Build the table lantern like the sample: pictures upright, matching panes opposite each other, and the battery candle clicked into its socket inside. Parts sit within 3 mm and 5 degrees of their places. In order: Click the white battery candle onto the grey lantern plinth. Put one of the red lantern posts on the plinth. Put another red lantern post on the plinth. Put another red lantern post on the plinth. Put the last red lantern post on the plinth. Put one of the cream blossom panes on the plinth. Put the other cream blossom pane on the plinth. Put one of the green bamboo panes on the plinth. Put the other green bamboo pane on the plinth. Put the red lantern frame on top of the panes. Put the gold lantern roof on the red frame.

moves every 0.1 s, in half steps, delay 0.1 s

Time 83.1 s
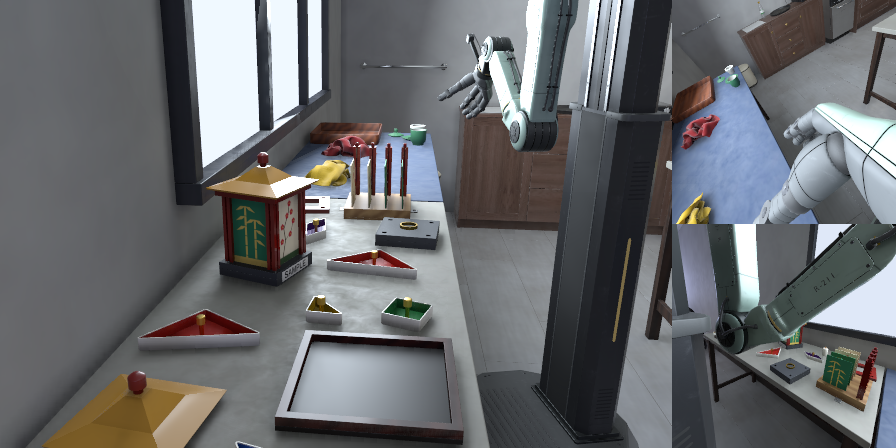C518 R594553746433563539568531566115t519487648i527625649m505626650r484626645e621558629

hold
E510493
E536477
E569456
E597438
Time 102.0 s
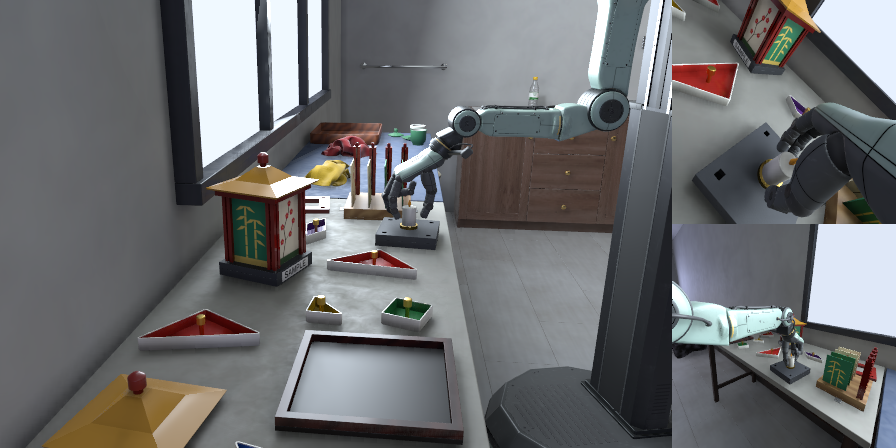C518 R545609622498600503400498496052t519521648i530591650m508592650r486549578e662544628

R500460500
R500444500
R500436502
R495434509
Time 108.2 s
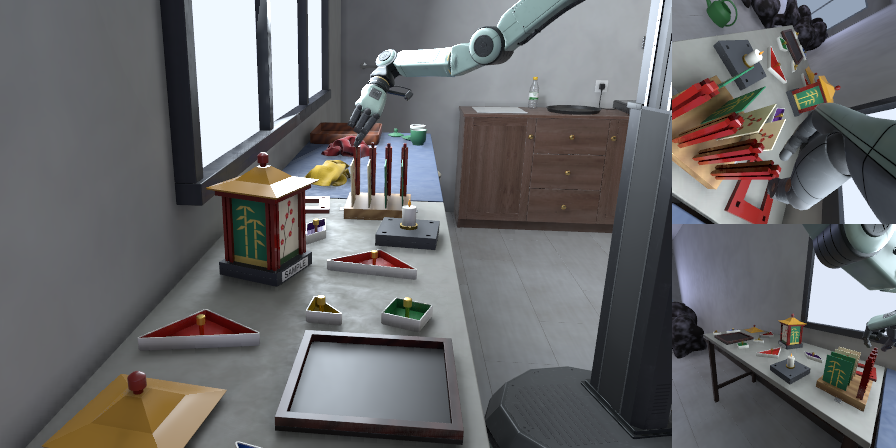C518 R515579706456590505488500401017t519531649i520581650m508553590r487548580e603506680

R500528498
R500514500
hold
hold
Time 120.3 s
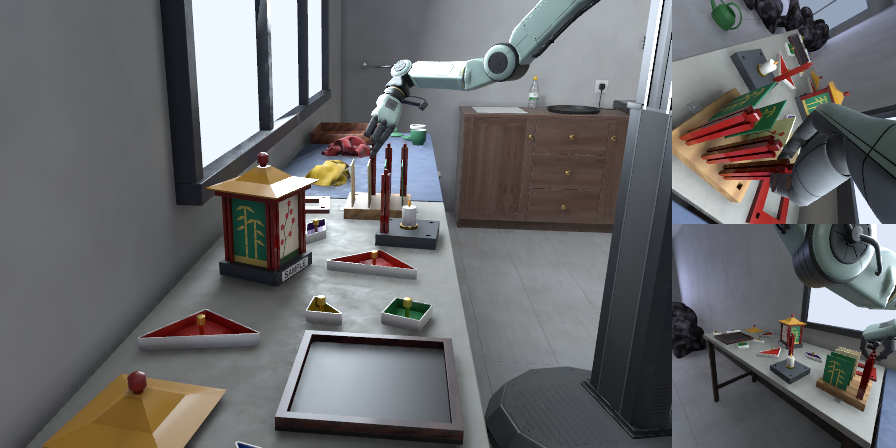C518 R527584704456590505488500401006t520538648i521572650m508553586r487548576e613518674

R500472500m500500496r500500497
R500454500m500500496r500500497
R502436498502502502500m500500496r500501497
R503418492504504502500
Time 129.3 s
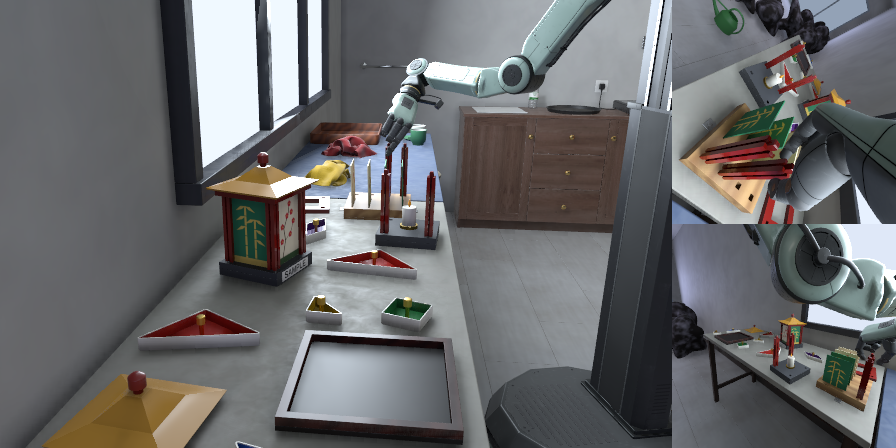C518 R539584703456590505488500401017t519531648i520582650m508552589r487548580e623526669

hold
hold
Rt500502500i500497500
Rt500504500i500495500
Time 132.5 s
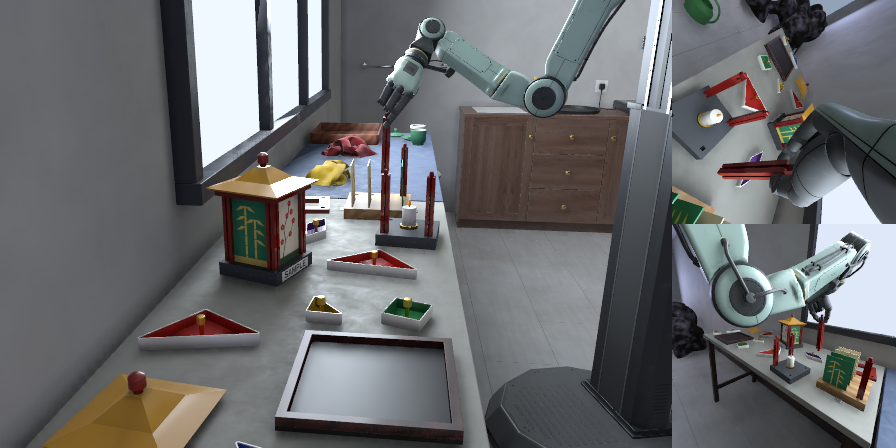C518 R533559646455588513479503402007t519537648i521572650m508554576r487551568e634539640

R514584455494502497500
R508582473494502499500
R504566486496502499500
R503548494
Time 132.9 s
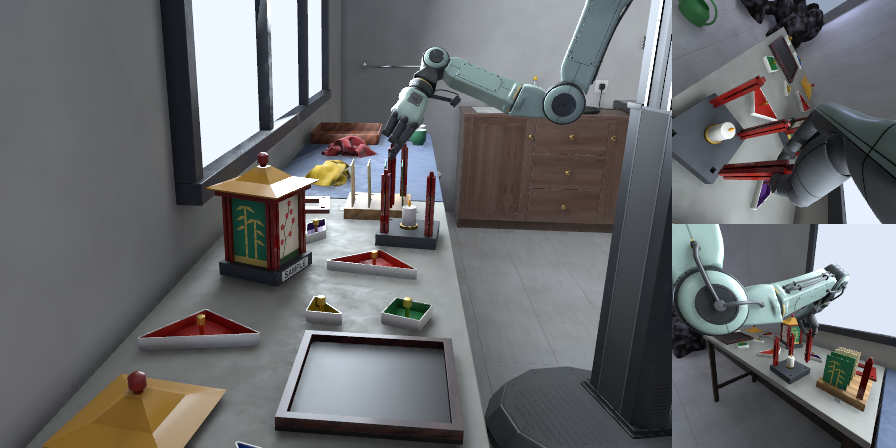C518 R535575639456589510477500403007t519537648i521572650m508554576r487551568e641541636

R502528500
hold
R500500500
hold
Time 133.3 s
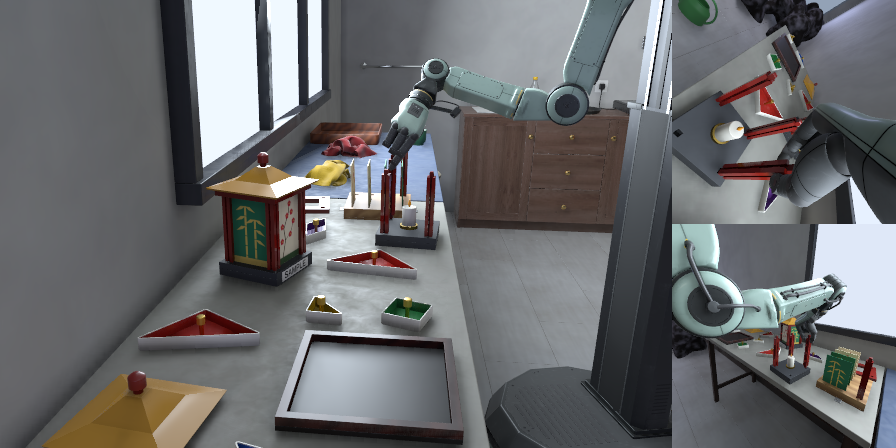C518 R536580639456589510477500403007t519537648i521572650m508554576r487551568e643542635

hold
R500500498500504500500
R500502498500508500500
R500504498
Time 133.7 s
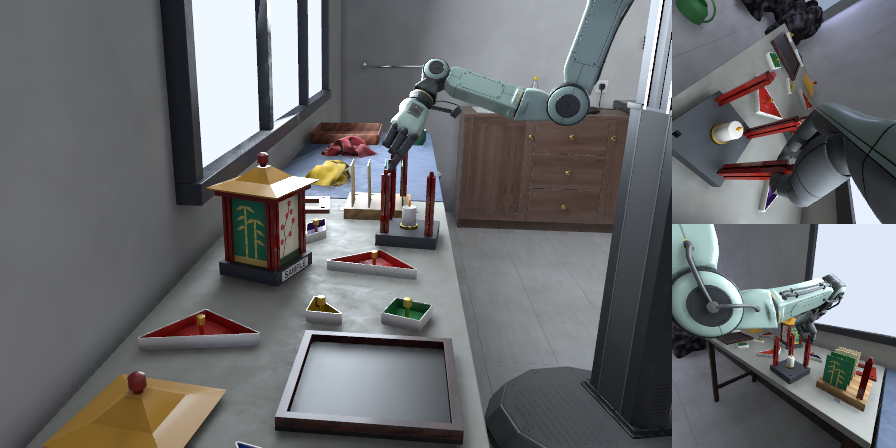C518 R536580639457589511474500403007t519537648i521572650m508554576r487551568e644542635

R498508500
R498512500
R500510500
R500508500500500498500
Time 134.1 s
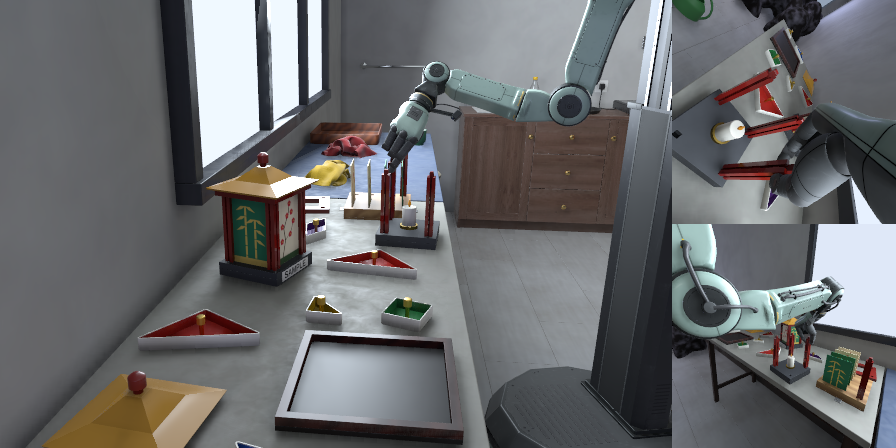C518 R535583639457589512474500404007t519537648i521572650m508554576r487551568e644542635

R500506500
hold
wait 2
R500502500t501503499i500497499
Rt499500500i500499500
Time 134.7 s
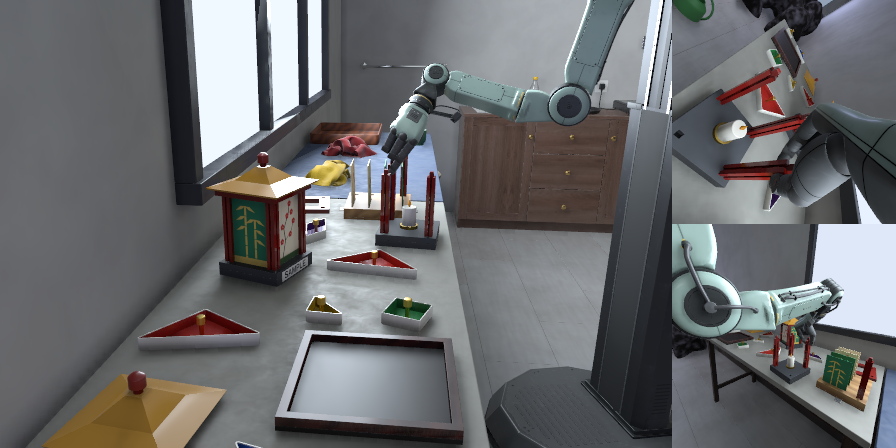C518 R535583639457590512474500404007t519537648i521572650m508554576r487551568e644542635

Rt500499500i500501500
R500500500
Rt500499500i500501500
Rt500499500i500501500
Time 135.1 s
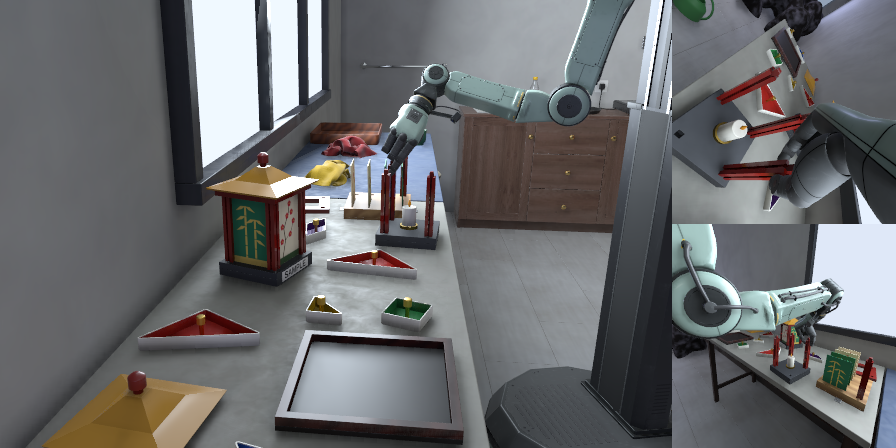C518 R535584639457590512474500404009t519536648i521573650m508554576r487551568e644542635

Rt500495500i499505500m500500501r500500501
Rt500495500i499507500m500501504r500498506
Ri499506500m500498508r500499506
Rt500499500m499498509r500499507
R500494500m499499507r500499506
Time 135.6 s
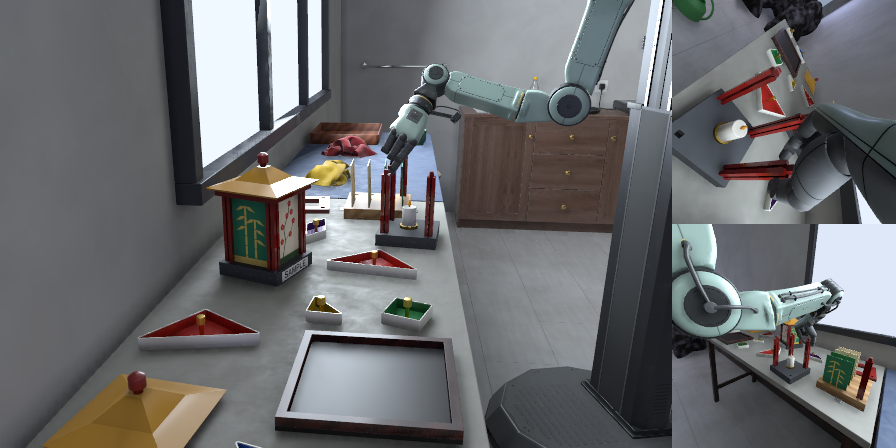C518 R535584639457590512474500404017t519531648i520580650m509554580r487550572e644542635

R500476500i500501500m500501504r500499505
R500458500m500500503r500499503
R500450502
R501448510500498500500m500500502
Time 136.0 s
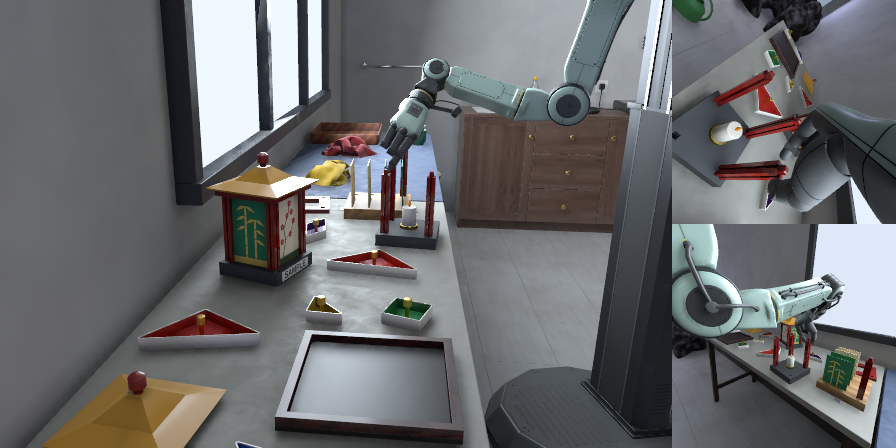C518 R535577639457590512474500404018t519530648i520582650m508553588r487548579e642542635

R506444531500496502500
R511444554500496502500m500500501
R514448576500496502500
R518460593502494502500
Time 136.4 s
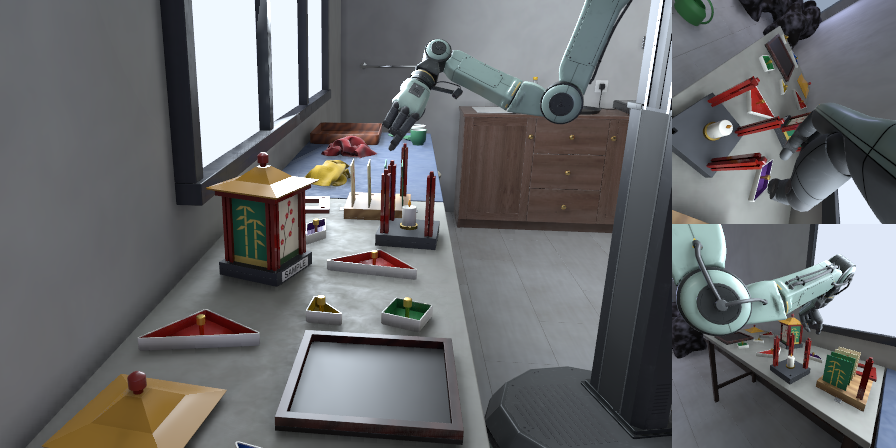C518 R537566645456589511476500403018t519530648i520582650m508553589r487548579e640541638

R521474602502494500500
R523486604500494500500
R523494606500494500500
R522504608502494498500
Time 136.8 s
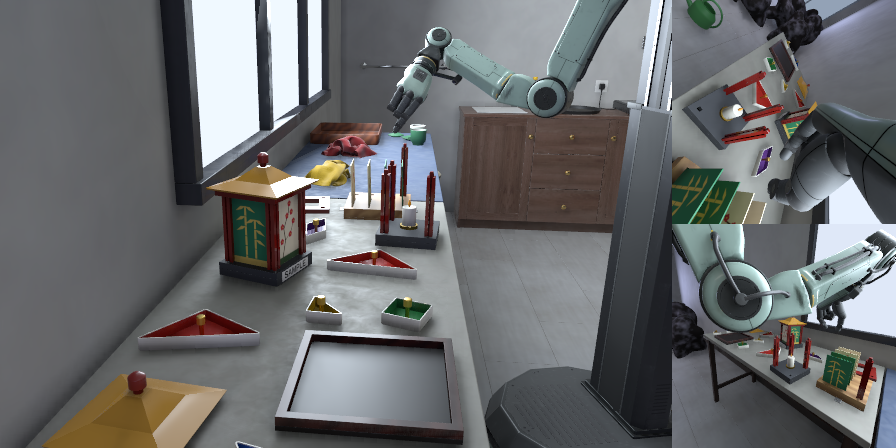C518 R542559670454588509481500402018t519530648i520582650m508552589r487548579e634537650

R525514606501494496500
R528526598501496496500
R529540588501496496500
R527550572501496496500
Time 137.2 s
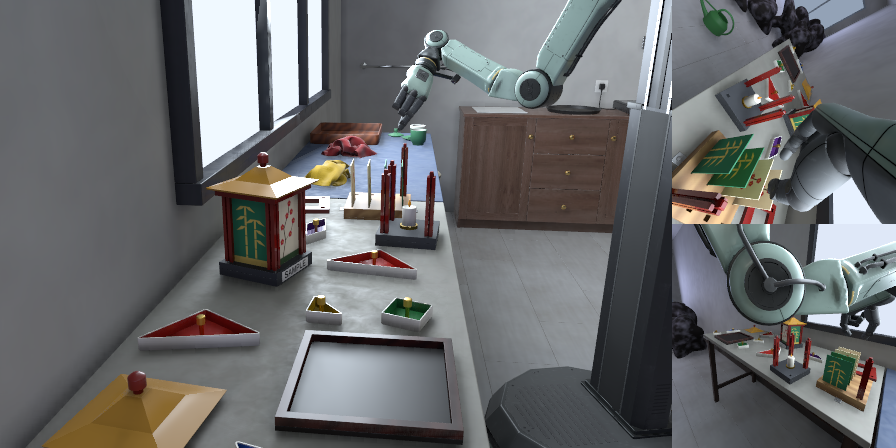C518 R547563690455589507485499401018t519530648i520582650m508552589r487548579e631534659

R518552547501496496500
R509552525
R503552508
R500548500
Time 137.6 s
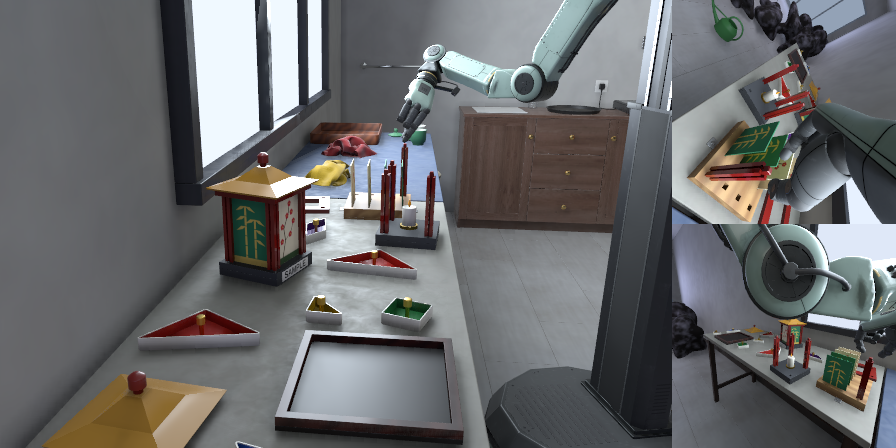C518 R551576702456590504488499401018t519530648i520582650m508552589r487548579e631531665

R500544498
R500532498
R500516500
hold
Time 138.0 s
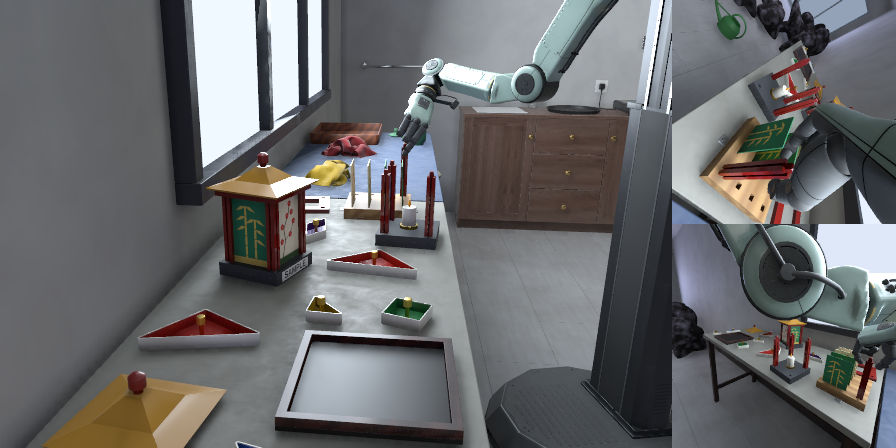C518 R551584701457590505488499401018t519530648i520582650m508552589r487548579e631532665

hold
hold
Rt500501500i500498500
R500498498t500503500i500496500
Ri500496500
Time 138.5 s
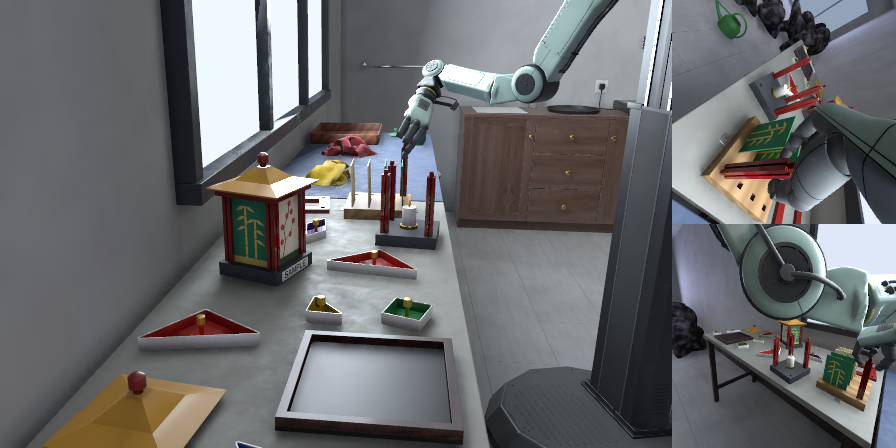C518 R551584701457590505488500401016t519532648i520581650m508552589r487548579e631532665

Rt500503500i500495500
Rt500503500i500495500
Ri500495500
Rt500503500i500495500
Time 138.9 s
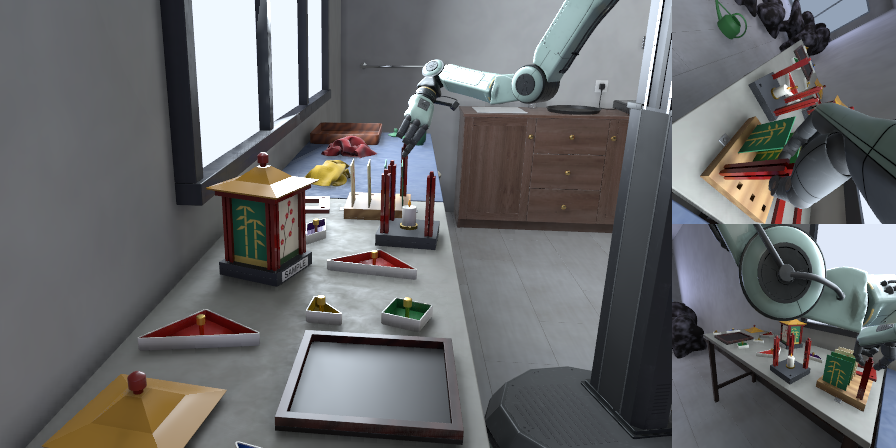C518 R551584701457590505488500401010t519535648i521575650m508552589r487548579e631532665

Ri501495500
Rt500503500i500497500
Rt500502500i500497499
Rt501506499i501494498m500500497r500501497
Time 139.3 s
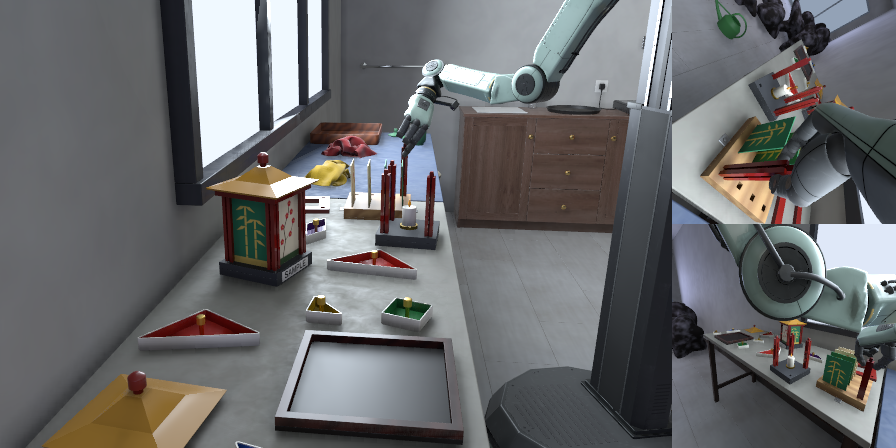C518 R551584701457590505488500401007t519536649i521572651m508552589r487548579e631532665

Rt501506498i501493497m500500496r500500496
R500494500t501508498i501492498
R502480500m500500496r500500497
R504466497m500500496r500500497
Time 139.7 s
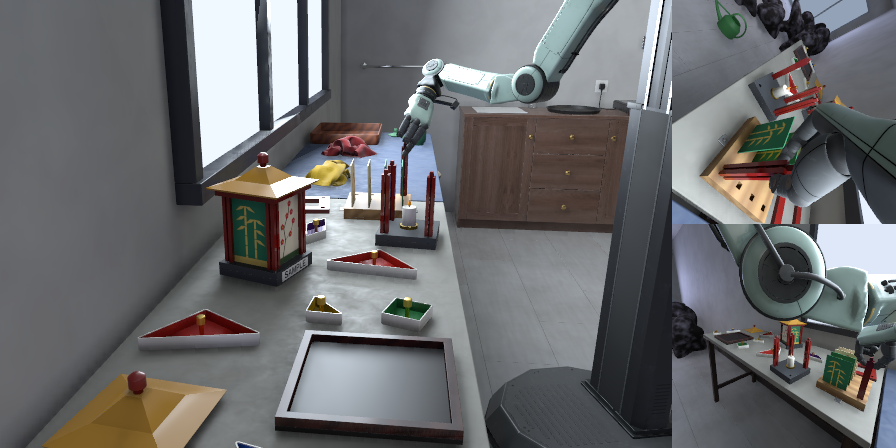C518 R551583701457590505488500401006t519537648i521571650m508553585r487548575e631532665

R507458489502502500500m500500496r500500497
R517458474502506502500m500500496r500501497
R530464457502508502500m500500496r500501497
R536472440502506502500
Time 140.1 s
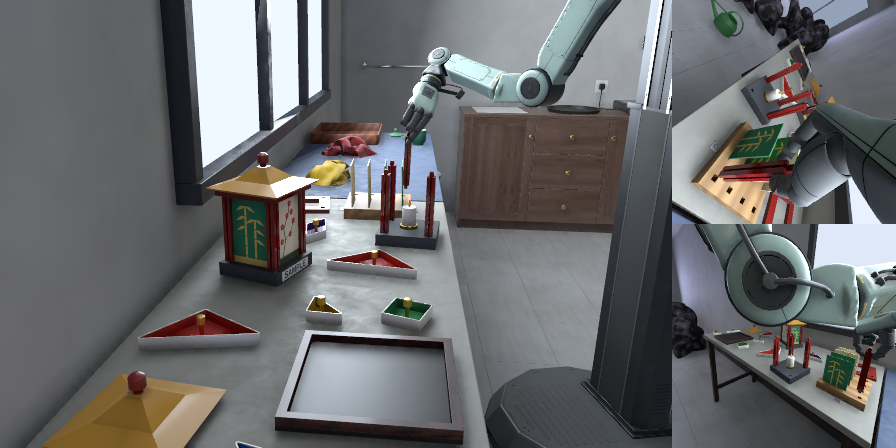C518 R554574697456589508484501401006t519536648i521571650m508553580r487549571e634534662

R530476421502506502500m500501497r500501497
R522482406500508502500
R513486401500508502500
R507488400m500500499r500501499
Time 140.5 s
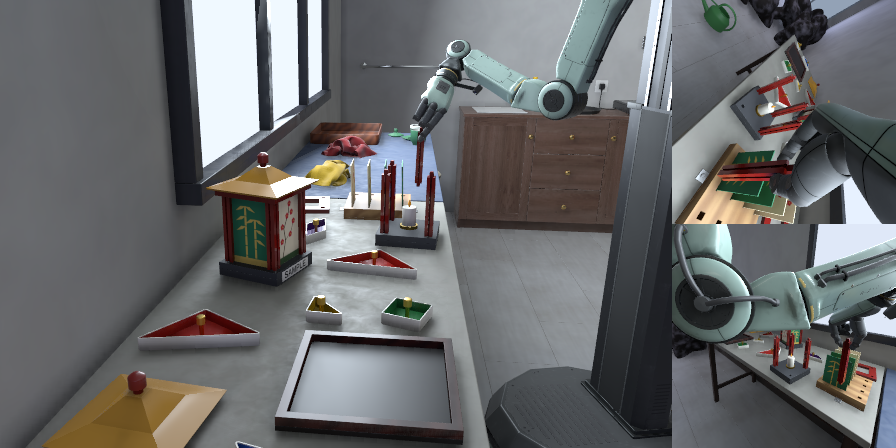C518 R560569679455589512478502402007t519536648i521571650m508554577r487550568e644540648

R505492400498504500500
R503496402
R503500402
R503508402496500499500
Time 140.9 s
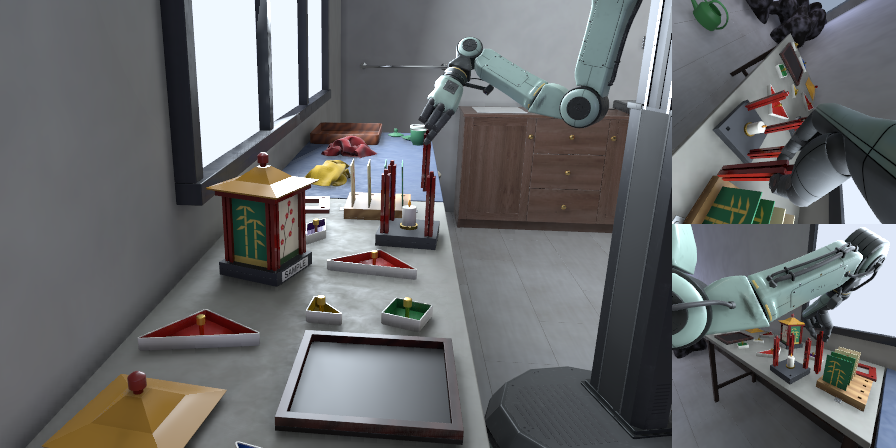C518 R561567654456589513476502403007t519536648i521571650m508554576r487551567e656544633

R504522406
R505532416
R505542432496498499500
R502544454
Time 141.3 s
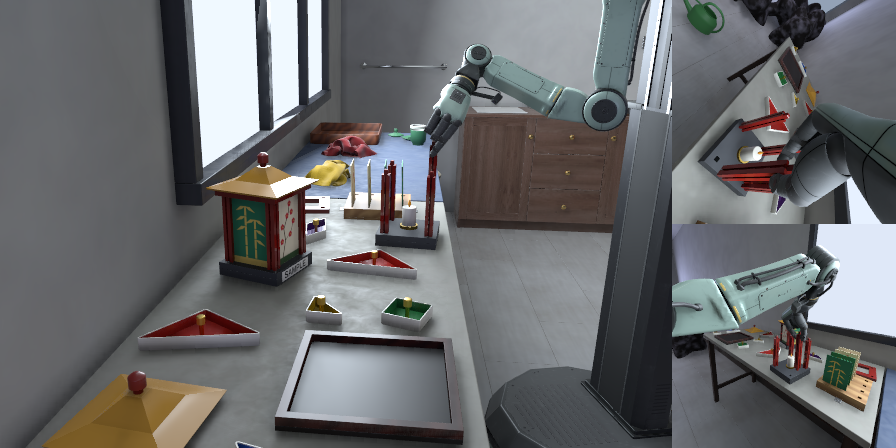C518 R562574635457589512476501403007t519536648i521571650m508554576r487551567e666544627

R501540480
R501528494
R500514500498500500500
hold
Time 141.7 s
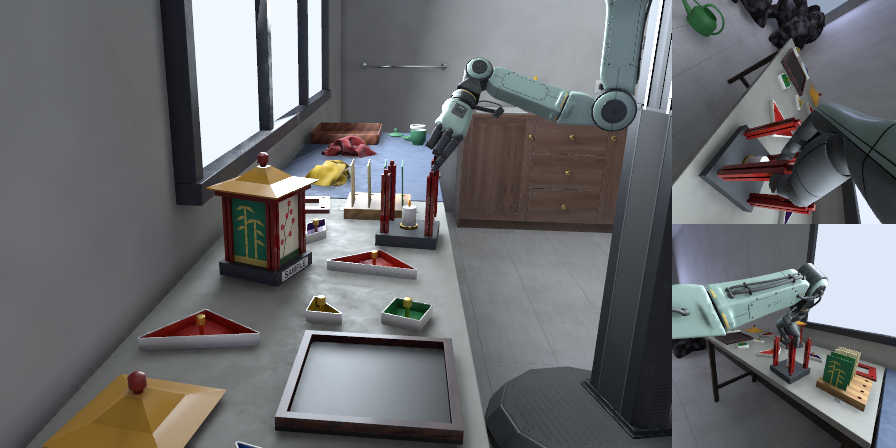C518 R562580632457590511476500403007t519537648i521571650m508554576r487551567e668544626

hold
R498500498
hold
R499500496500502500500
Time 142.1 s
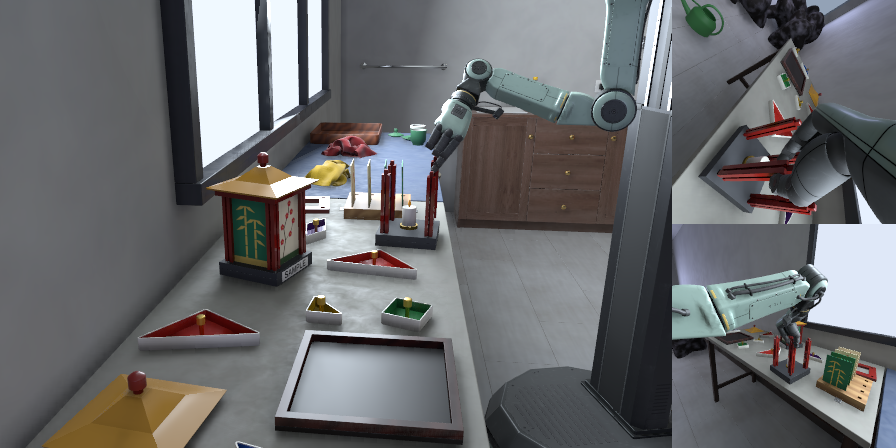C518 R562580632457590510476500403007t519537648i521571650m508554576r487551567e668544626

R499500496
R500504498
R500508500
R500512500
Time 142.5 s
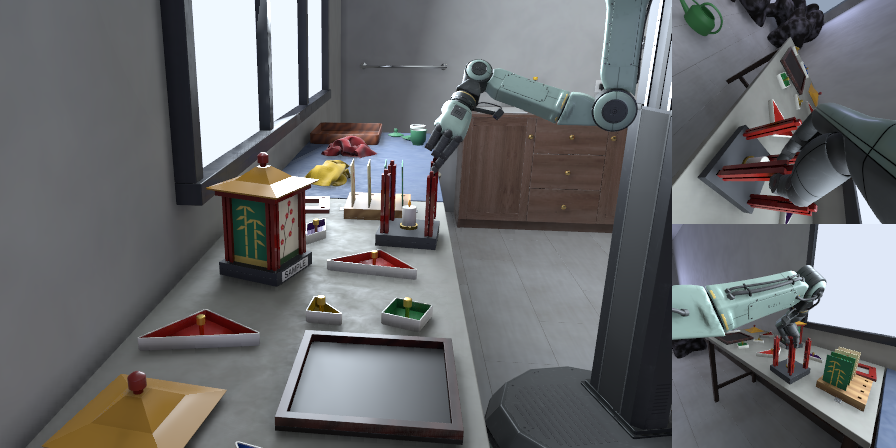C518 R562581632457590511475500403007t519537648i521571650m508554576r487551567e668544626

R500512502498500502500
R502508502
R502506502
hold
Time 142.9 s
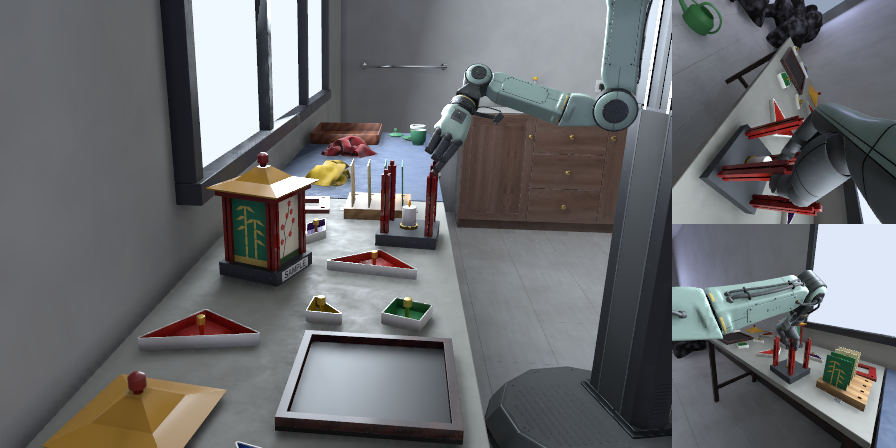C518 R562583632456589510475498403007t519537648i521571650m508554576r487551567e669544626

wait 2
Rt501504499i501497499
Rt499500500i500499500
Rt500499500i500501500
Rt500499500
Rt500499500i500501500
Rt500499500
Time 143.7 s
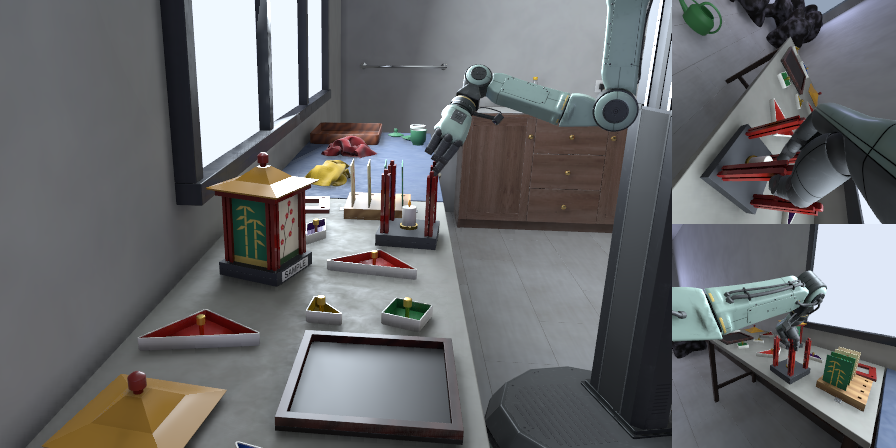C518 R562583632456589510475499403009t519535649i521572650m508554576r487551567e669544626

Rt500495500i499505500m500500501r500500501
Rt500493500i498509499m500500502r500498506
Rt501496500m500499508r500499506
Rt500499500i499505500m500499506r500499507
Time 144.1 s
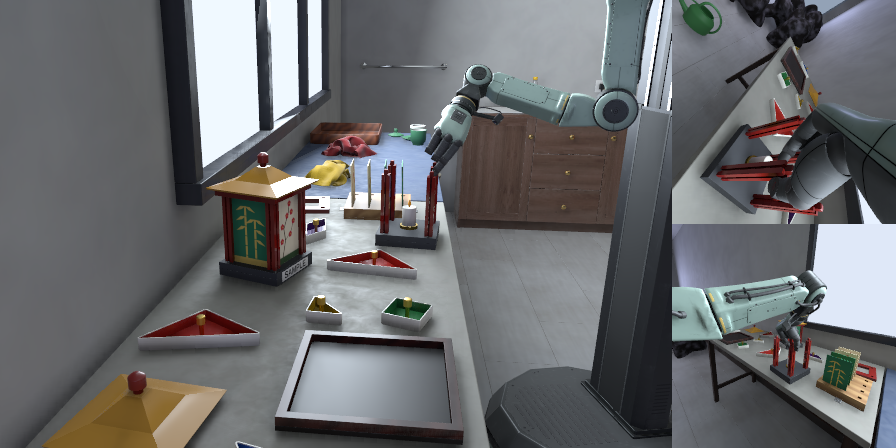C518 R562583632456589510475499403018t519529649i520579650m508554578r487550571e669544626

Rt500502500m500497506r500499506
Rm500498505r500499505
R500492500i500499500r500499503
R500476500
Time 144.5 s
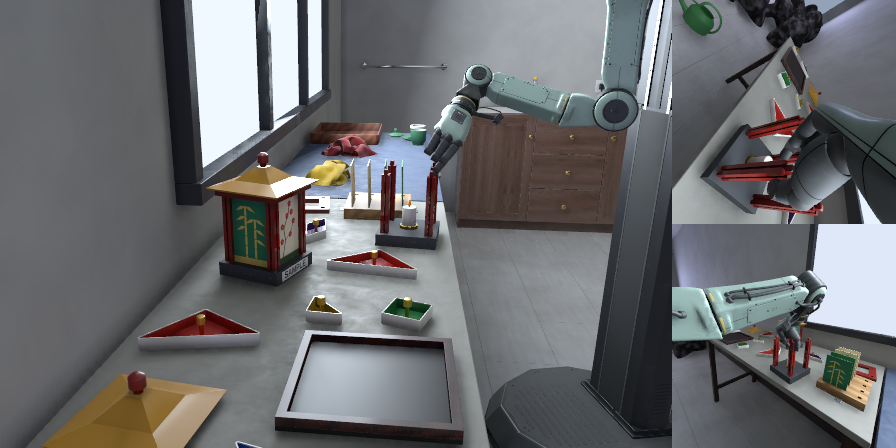C518 R562583632456589510475499403017t519530649i520583650m508550585r487549578e669544626

R500458502m500501502r500500501
R498448504
R491444507
R484444512m499501501
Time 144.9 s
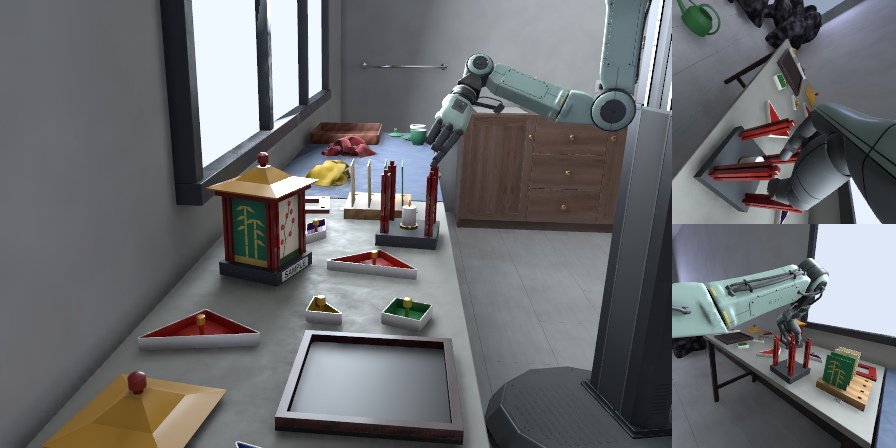C518 R562573633456589510475499403017t519531649i520582650m508551588r487549580e665544627

R482450518m499501501
R482460518
R486476512m500501501
R493490505
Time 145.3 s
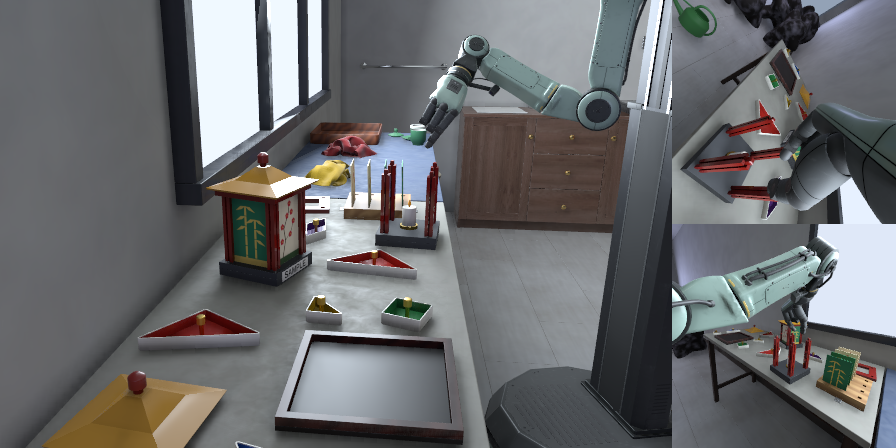C518 R558564636456589510475499403017t519531649i520582650m508552589r487549580e659544630

hold
hold
hold
Rt500499501i500502501m500500501
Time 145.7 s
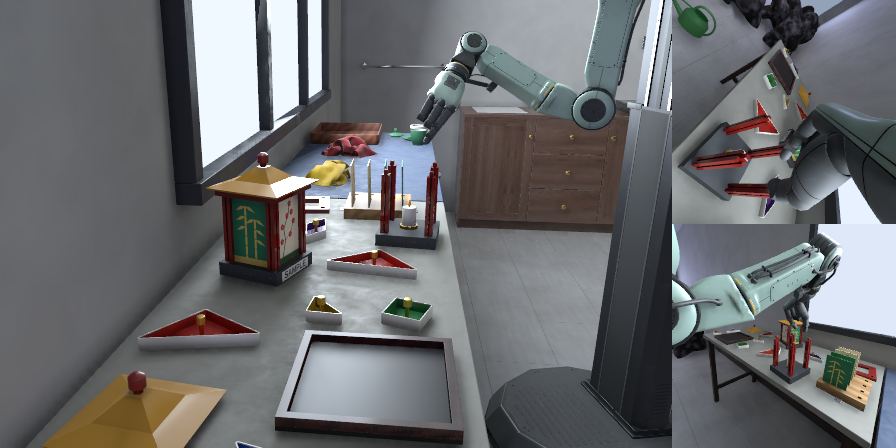C518 R558563637456589510475499403017t519531649i520582650m508552590r487549580e658544630

Rt500490502i500513502m499501513
Rt500475502i505527502m498516539
Rt500464499i509535499m498551555
Rt500468497i507525498m499566543
Rt500480497i506515497m502548519
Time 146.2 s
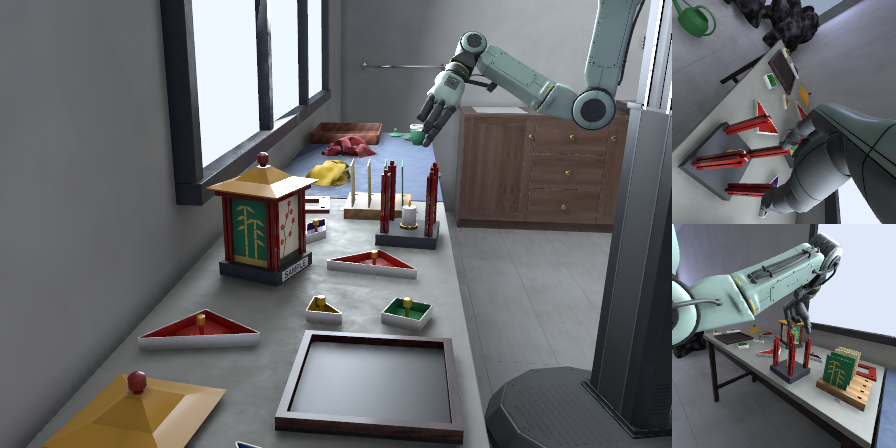C518 R558563637456589510475499403064t519507651i525610653m506570632r487549580e658544630

Rm503528502
hold
hold
R491504509498508500500t500504501i500497500m500496499
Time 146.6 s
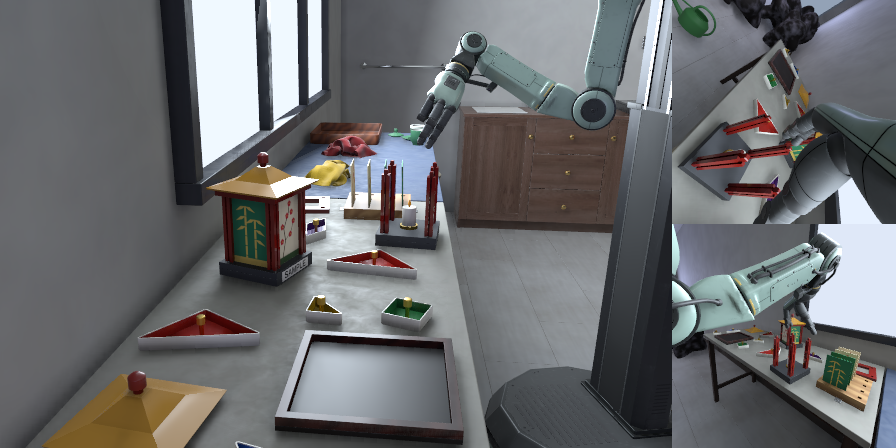C518 R558563637456589510475499403115t519487647i530623650m508625650r487549580e658544630

R480508518498518500500t500508501i500494500m500491499
R473508523500522500500t500510501i500492500m500489500
R470510526502524500500t500510500i501493498m500489500
R470510526500526500500t500510500i500493499m500489500
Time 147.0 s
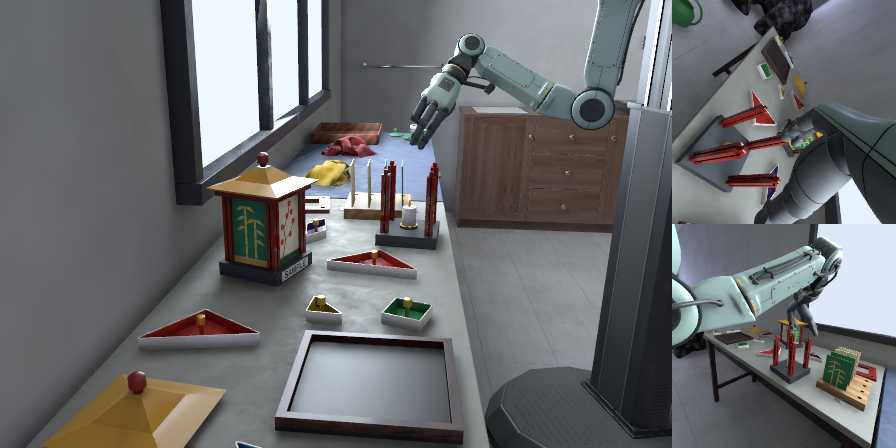C518 R553564641458590515462498407099t519496649i530614651m508615650r487549580e657544631

R470510526500526500500t500511500i500492500m500489500
R470510526502526500500t500511500i500490500m500490500
R468510526502526500500t500511500i500489500m500490500
R468510526500526500500t500511500i500489500m500489500
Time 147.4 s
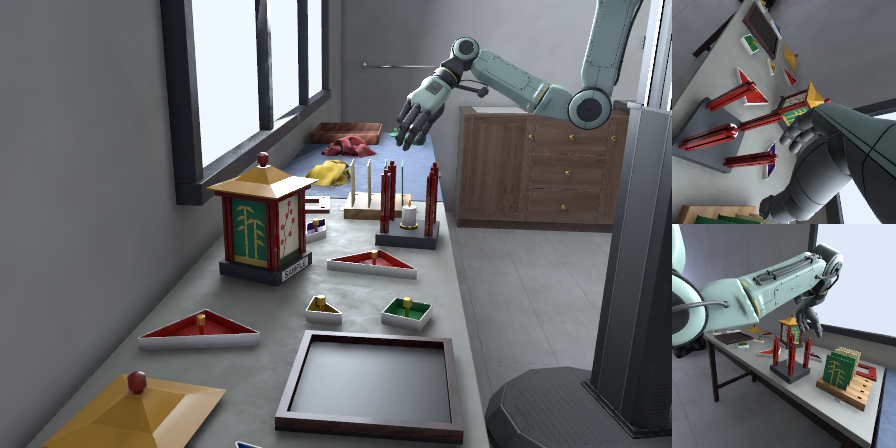C518 R547567646462590522446498416076t519508649i530605650m508603650r487549580e655544631

R470510526500526500500t500510500i500490500m500489500
R470510526502526500500t500510500i500490500m500489500
R468510526502526502500t500509500i500489500m500489500
R469510524500526502500t500509500i500489500m500489500
